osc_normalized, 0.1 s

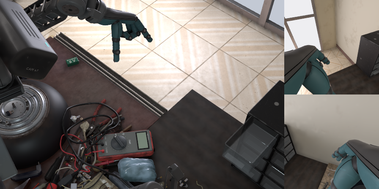R 402 -337 365, 39 20 -90, 30 -95 -8, 96, tips 15 -12 123, 21 106 124, 4 106 125, -13 107 122. L 539 199 366, 7 -46 -88, -99 -15 0, 72, tips 15 12 123, 16 -105 124, 6 -43 75, -10 -40 66. Base. Camera 119 -553 1262, 31 53 -79, 86 -51 0

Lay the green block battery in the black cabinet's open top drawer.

[0.000, 0.000, 0.000, 0.000, 0.000, 0.000, -1.00, 0.000, 0.000, 0.000, 0.000, 0.000, 0.000, 0.000, 0.000, 0.000, 0.000, 0.000, 0.000, -0.008, 0.031, -0.011, 0.006, -0.004, 0.021, -0.44, 0.000, -0.027, 0.006, 0.000, 0.028, 0.006, 0.000, 0.000, 0.000, 0.000, 0.000, 0.000, 0.002, 0.001, 0.000]
